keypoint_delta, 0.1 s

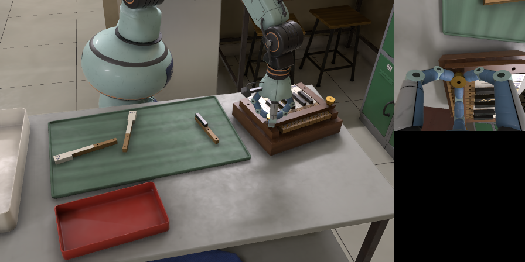R 219 725 955, 0 100 0, 13 0 99, 22, tips 0 -20 133, 15 9 132, -17 9 132. Base. Camera 818, 1 63 78, 100 -1 0

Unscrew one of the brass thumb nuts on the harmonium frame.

R499500499514500516487500485t500503498i496495497m505497498 B500500500
